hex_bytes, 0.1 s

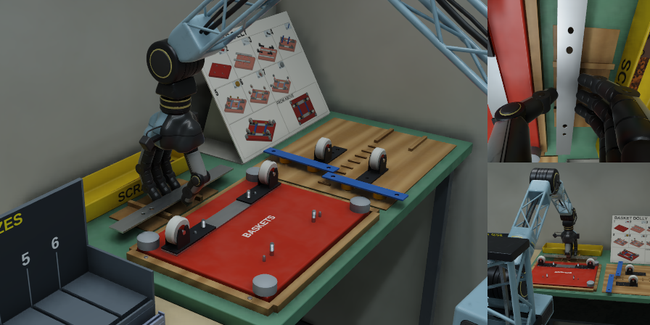R -133 656 1343, -4 100 3, -83 -4 56, 31, tips 0 -31 175, 30 23 178, 0 23 178, -30 22 178. Base. Camera 695, 0 40 91, 100 -1 0

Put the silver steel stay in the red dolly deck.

8018037EF800800800E55800800800800800800800800800800800800800800800
